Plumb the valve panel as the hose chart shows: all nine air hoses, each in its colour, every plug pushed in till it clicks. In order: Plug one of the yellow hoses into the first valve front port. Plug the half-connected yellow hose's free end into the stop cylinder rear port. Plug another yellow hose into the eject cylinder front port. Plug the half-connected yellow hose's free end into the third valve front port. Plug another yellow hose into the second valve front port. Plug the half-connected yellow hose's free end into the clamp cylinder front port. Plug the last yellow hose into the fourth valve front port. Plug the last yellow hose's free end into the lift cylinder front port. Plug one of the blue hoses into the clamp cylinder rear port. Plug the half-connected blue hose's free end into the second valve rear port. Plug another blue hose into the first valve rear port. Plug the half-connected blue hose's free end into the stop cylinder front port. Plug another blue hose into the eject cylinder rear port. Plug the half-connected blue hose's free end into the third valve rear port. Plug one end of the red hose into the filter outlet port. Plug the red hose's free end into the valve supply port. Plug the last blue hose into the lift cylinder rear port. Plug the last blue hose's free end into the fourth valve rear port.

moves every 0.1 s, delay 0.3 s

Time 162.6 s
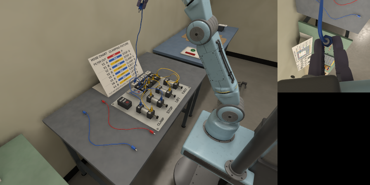C541 R496537432466594502592534480013e559552405

hold
hold
hold
hold
hold
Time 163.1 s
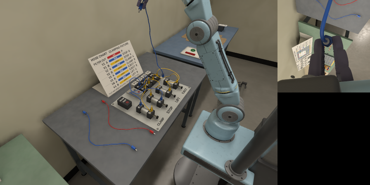C541 R496537432466594502592534480013e559552405

hold
hold
hold
hold
hold
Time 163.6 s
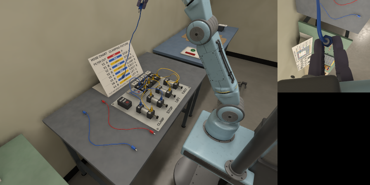C541 R496537432466594502592534480013e559552405

hold
hold
hold
hold
hold
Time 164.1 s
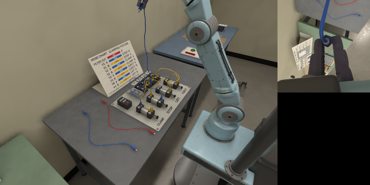C541 R496537432466594502592534480013e559552405

hold
hold
hold
hold
hold
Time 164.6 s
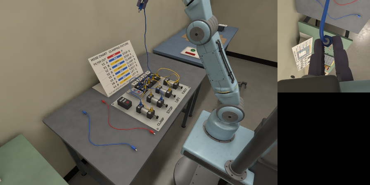C541 R496537432466594502592534480013e559552405

hold
hold
hold
hold
hold
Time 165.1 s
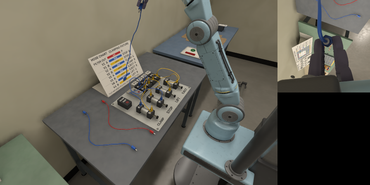C541 R496537432466594502592534480013e559552405

hold
hold
hold
hold
hold
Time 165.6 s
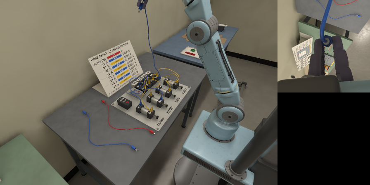C541 R496537432466594502592534480013e559552405

hold
hold
hold
hold
hold
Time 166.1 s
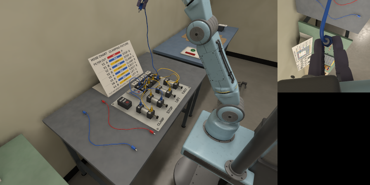C541 R496537432466594502592534480013e559552405

hold
hold
hold
hold
hold
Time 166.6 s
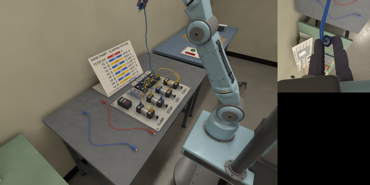C541 R496537432466594502592534480013e559552405

hold
hold
hold
hold
hold
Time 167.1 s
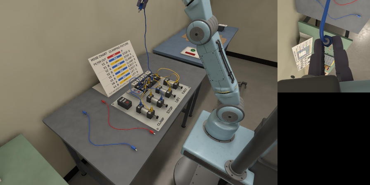C541 R496537432466594502592534480013e559552405

hold
hold
hold
hold
hold
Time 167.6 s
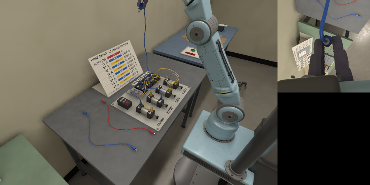C541 R496537432466594502592534480013e559552405

hold
hold
hold
hold
hold
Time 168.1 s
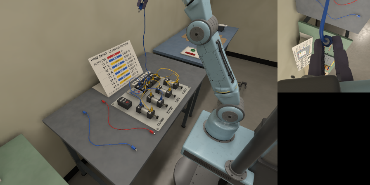C541 R496537432466594502592534480013e559552405

hold
hold
hold
hold
hold
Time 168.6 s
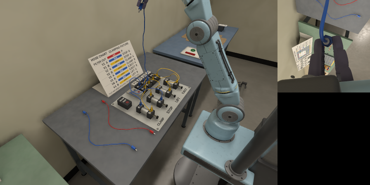C541 R496537432466594502592534480013e559552405

R502500503
R506500507
R511500512502500499500
R516501518503501499500
R521502525504501498500
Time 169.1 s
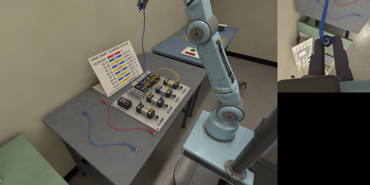C541 R497537433466594502592534480013e559552405

R527503531505500497500
R531504537506500496500
R534504539507501496500
R535504541507501496500
R535503541507501496500
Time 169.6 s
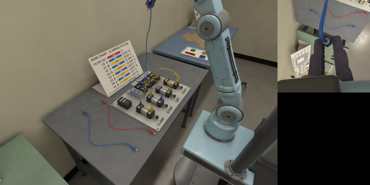C541 R508538446469595508593532482013e568547405

R535503542507501496500
R535504541507501496500
R535504541507500497500
R535503541507500497500
R535503542507501496500
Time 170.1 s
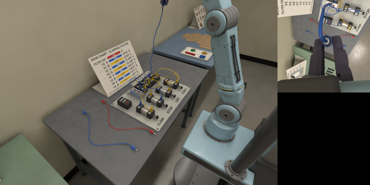C541 R527540468476595520595528484013e577545409

R534503541508501496500
R534503541508500497500
R534503541507500497500
R533505541507500496500
R533507541507500496500
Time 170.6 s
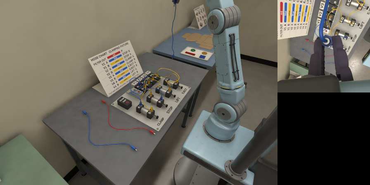C541 R546542491482593533596523487013e582546416

R532509540507501496500
R530514541507501496500
R525520538507502495500
R522526536506503495500
R516533533505503494500
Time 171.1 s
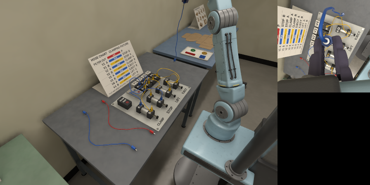C541 R564546513488589545598518490013e587550427

R511539529504504493500
R506543522502505493500
R503547517501506494500
R503551511501508495500
R503552503500509496500
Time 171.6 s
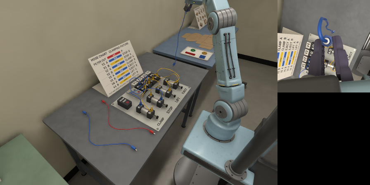C541 R574563531501585553599508486013e588551430

R504553493499510498500
R504553485500511500500
R501551475501510500500
R495551469501508500500
R486549466502504500500
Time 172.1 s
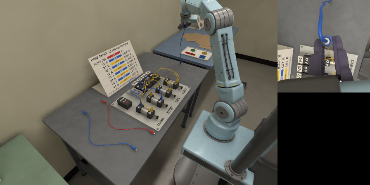C541 R576592534515585551595501470013e584551428

R479547464504501500500
R473546464505498499500
R469546465505496498500e470503479
R467548468505495497500e462509482
R468548470504495497500e457515484
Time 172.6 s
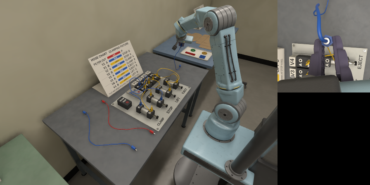C541 R571616518520582553592503461013e578547416

R473550475503495499500
R477552479502496500500
R484551485500498500500
R489547489498498500500
R494539494
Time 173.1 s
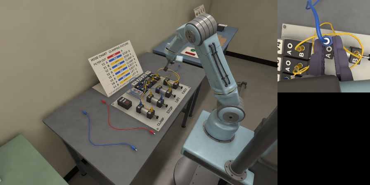C541 R554645500517576562596503471013e558553406

R498529497498500500500
R499519499
R500511500499500501500
hold
hold
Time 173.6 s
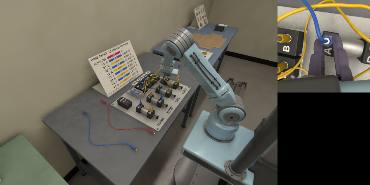C541 R549666496516578561596502472013e540567408

hold
R499502500499500499500
R499504500499499498500
R500506500499499498500
R500506500
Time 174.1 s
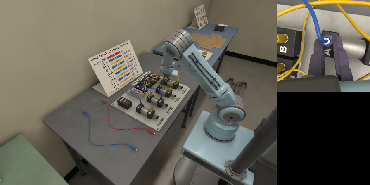C541 R549668496515578560596503472013e539568409

R500506500
R500505500
hold
hold
R500507500
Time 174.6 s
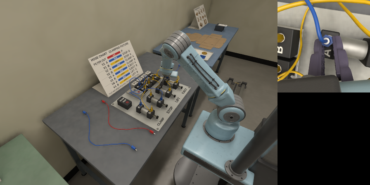C541 R549671496517578560596500473013e537570410

R500511500
R500513500
R500515500
R500513500
hold
R500507500
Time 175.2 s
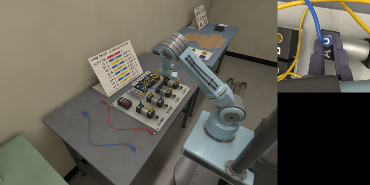C541 R549673496517578560596500473013e535573410

R500503500
hold
hold
R499502500499500500513
R498501501
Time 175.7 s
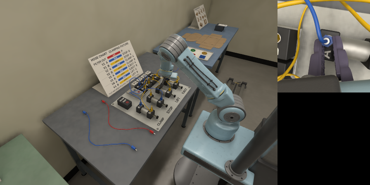C541 R549674496517578561596500473013e535574410

hold
R499499500
hold
hold
hold
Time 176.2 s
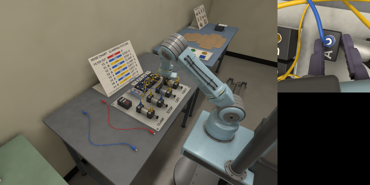C541 R549674497517578560596500473026e535573411

hold
R499495497
R497487492
R495473485
R494460481500501500500
R497451486499503500500
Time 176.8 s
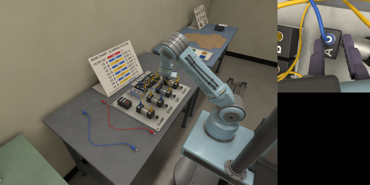C541 R548672495517579559596500473026e536572410

R502449495498506499500e541465490
R510457506495512499500e537475505
R516468512492518499500e525488517
R518482516489522500500e513500526
R520491517488525501500e504508532
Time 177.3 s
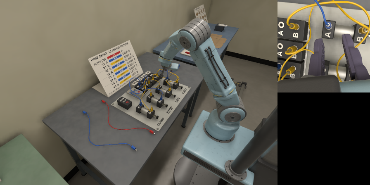C541 R547649489521580557594499467026e551556400

R520498518488527502500e500514535
R519502517488527504500
R517504516488527506500
R516504516489528508500
R514505516491528509500
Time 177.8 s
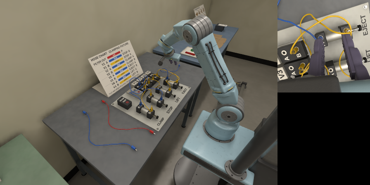C541 R557642498538589525571489431026e557556414

R512505515492527510500
R510506515493527511500
R509506516495527512500
R508506517497528513500
R508506517498528514500
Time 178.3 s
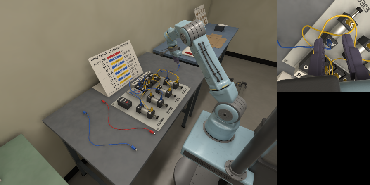C541 R565644506526596490530482406026e560565433

R507507517500528514500
R506507517502527513500
R506506517503527513500
R507506518505528513500
R508506520507529512500
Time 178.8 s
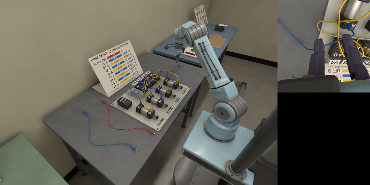C541 R569647516493598481483480404026e569572447

R508505520509528511500
R509504520510527510500
R510504520511527509500
R511503521513528507500
R513502521514528504500
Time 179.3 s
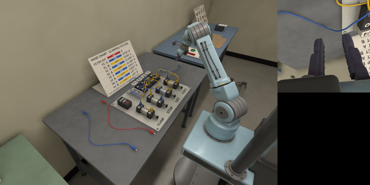C541 R572650525468595500444481419026e575572450

R514502520514527502500
R514502520515527500500
R516503520515527498500
R516504518515526497500
R515510517514523496500
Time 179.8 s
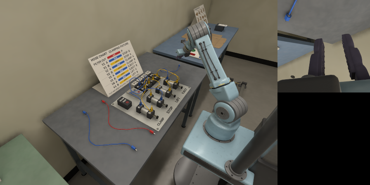C541 R579652538468585542411488457026e573571448

R513515513512519495500
R508516508508513496500
R504513503504507498500
R502508500
hold
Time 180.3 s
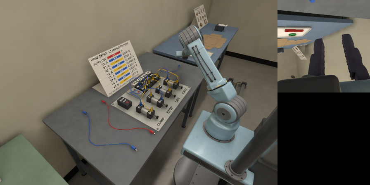C541 R587657547496572569400498495026e563576447

hold
R500500500500500499500
hold
R500501500
R502504503500503500500
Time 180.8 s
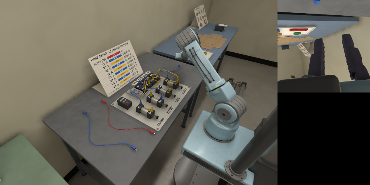C541 R587660547499571571400500499026e560579448

R504508507501506500500
R507513513501509500500
R509517517500512500500
R510519519500513500500
R510518518500513500500e497525515
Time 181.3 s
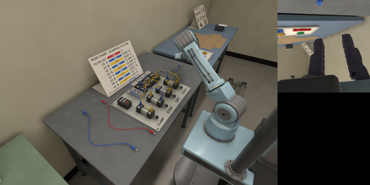C541 R588661549503570571400500504026e559582449

R508514514500511500500e491526511
R505510510500508499500e491522507
R503505505e495512503
R501502502501501500500
hold
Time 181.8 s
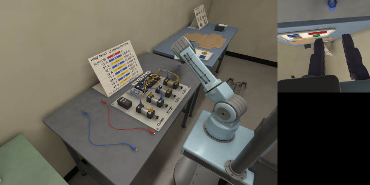C541 R593671558519571568404500527026e558594457

hold
R498505503502500500500
R498511506504500499500
R499515507505500498500e492520504
R499516507506500498500e479535502
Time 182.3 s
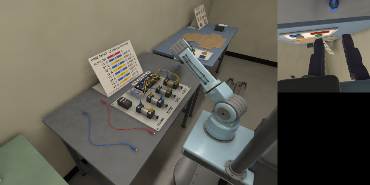C541 R594672560521570568404500529026e557597458

R497516508507500498500e474542499
R498516508507500498500
R499517506505500498500
R499514504503500499500
R500510503
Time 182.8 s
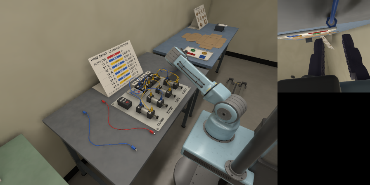C541 R593681563523562575404500529026e551609459

R500505501501500500500
hold
hold
hold
R500500500500500500474
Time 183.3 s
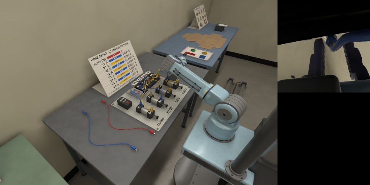C541 R593686565524558578404500529026e546622459

hold
hold
hold
hold
hold
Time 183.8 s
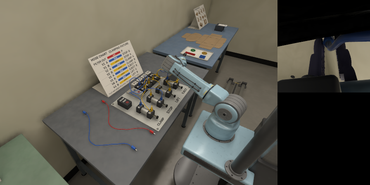C541 R593686565524558578404500529016e546622459

hold
hold
R500494500499499500500
R498486499498497501500
R493474495495493502500
R485463491492488503500
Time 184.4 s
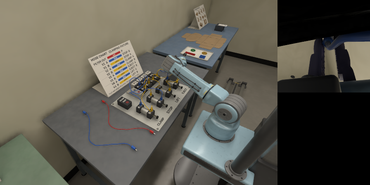C541 R593686565524558578404500529015e546622459

R478458486490482505500
R471459482488477505500
R468463479488475504500
R465464477488474504500
R464468475487474503500
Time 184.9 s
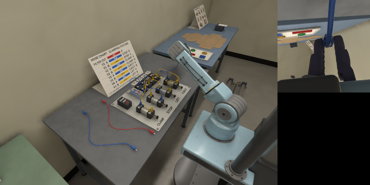C541 R585669560504568573400497507015e553600457

R463469473486474501500
R461471470485474498500
R458473467484475496500
R456476464484476494500
R455478462485476493500
